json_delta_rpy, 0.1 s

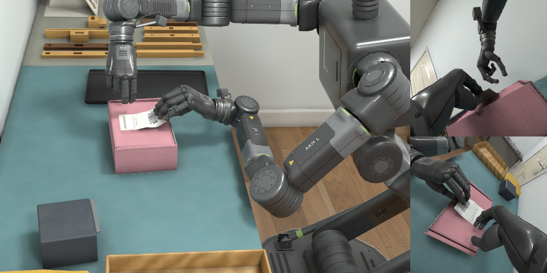R 617 -60 898, 4 -13 -99, -6 99 -13, 22, tips 15 28 124, 24 65 125, 6 65 125, -10 40 66, -21 39 60. L 535 -6 879, 91 11 -41, -40 -7 -91, 0, tips 14 -40 124, 20 -51 125, 5 -52 125, -12 -49 121, -27 -49 109. Base. Camera 611 1386 1722, -12 -83 -55, -99 10 5

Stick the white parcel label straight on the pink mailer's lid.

{"right": {"position": {"x": -4.6, "y": 11.9, "z": -3.4}}}
